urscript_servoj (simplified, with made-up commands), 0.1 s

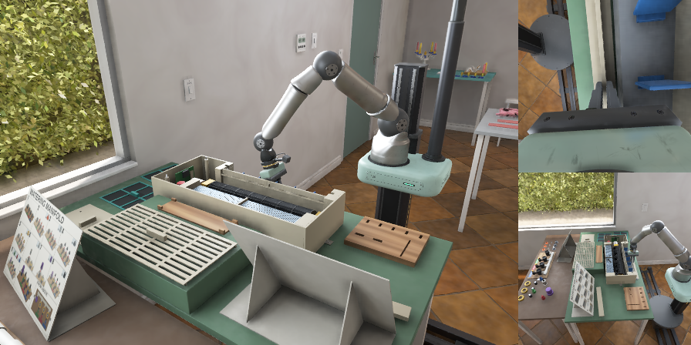R joints 34 46 -15 102 32 52 -161, 402 -296 15, 0 35 -94, 100 1 0, 7. Torso joints 498. Base. Camera 1522 414 688, -74 -54 -40, -58 82 -2
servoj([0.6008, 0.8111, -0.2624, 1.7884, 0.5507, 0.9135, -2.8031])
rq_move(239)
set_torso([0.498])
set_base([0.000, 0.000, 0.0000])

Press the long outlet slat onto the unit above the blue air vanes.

servoj([0.5935, 0.7634, -0.2721, 1.7936, 0.5280, 0.9506, -2.7795])
rq_move(255)
